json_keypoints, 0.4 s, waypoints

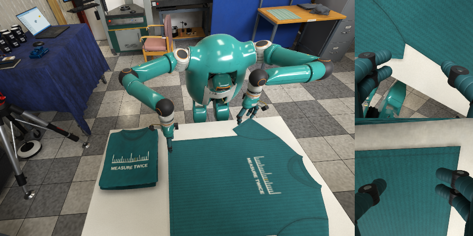R 484 -328 134, -1 0 -100, -100 0 1, 62, tips 0 -44 146, 12 35 147, -12 35 147. L 409 59 182, 0 0 -100, 52 -85 0, 62, tips 0 44 146, 12 -36 147, -12 -36 147. Base. Camera 1003 -290 829, -70 1 -71, 7 100 -6
{"right": {"points": [485.0, -327.9, 254.2, 524.7, -327.6, 133.9, 443.0, -327.5, 134.6], "thumb": [0.0, -43.7, 145.6], "index": [11.5, 35.0, 146.6], "middle": [-11.5, 35.0, 146.6]}, "left": {"points": [408.9, 59.3, 301.9, 430.5, 24.0, 182.0, 387.4, 94.1, 181.8], "thumb": [0.0, 43.7, 146.1], "index": [11.5, -35.8, 147.0], "middle": [-11.5, -35.8, 147.0]}, "base": [0.0, 0.0, 0.000]}

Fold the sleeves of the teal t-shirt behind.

{"right": {"points": [485.8, -328.1, 241.8, 514.4, -327.8, 121.6, 455.1, -327.8, 122.1], "thumb": [0.0, -31.9, 144.6], "index": [11.5, 26.8, 145.6], "middle": [-11.5, 26.8, 145.6]}, "left": {"points": [430.0, 118.5, 276.4, 451.3, 98.5, 156.2, 408.2, 139.6, 156.5], "thumb": [0.0, 31.9, 145.0], "index": [11.5, -27.3, 145.5], "middle": [-11.5, -27.4, 145.5]}, "base": [-0.1, 0.3, 0.000]}
